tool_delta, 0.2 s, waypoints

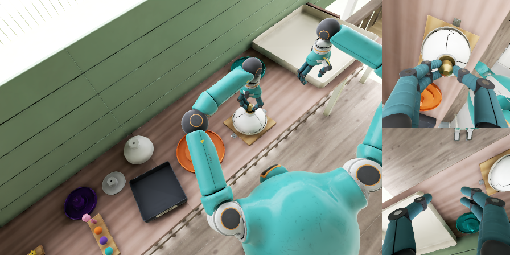R 375 851 756, 0 100 0, -97 0 -25, 56, tips 0 -37 146, 12 36 147, -12 36 147. L 114 923 688, 0 100 -1, 82 0 -57, 18, tips 0 19 145, 12 -17 146, -12 -15 146. Base. Camera 2051, -13 83 54, 99 16 0

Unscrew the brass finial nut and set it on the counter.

R500500500500500500501t500500500i500500500m500500500 L501499499500500447485t500485495i500509497m500508497
